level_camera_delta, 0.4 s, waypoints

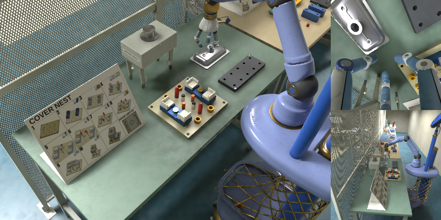R 202 988 1257, 0 100 -2, -28 -2 -96, 40, tips 0 -28 146, 24 14 146, -24 14 147. Base. Camera 1146, 0 76 65, 100 0 0

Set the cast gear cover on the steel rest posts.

R537516586502514500501t500500500i500501500m500500500 B500500500
